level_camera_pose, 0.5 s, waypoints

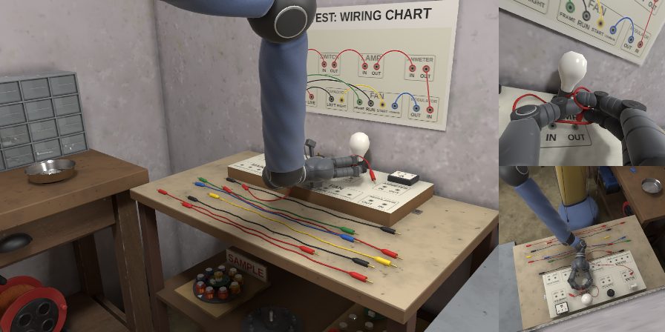R 284 412 1204, 87 7 49, 49 -25 -83, 0, tips 0 -9 159, 15 0 157, -15 13 161. Base. Camera 496, -1 32 95, 100 4 0
R571603551587507549549475417000t500500500i500500500m500500500 B500500500

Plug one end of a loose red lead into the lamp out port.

R571604551587508549549475417000t500516488i500494496m500480490
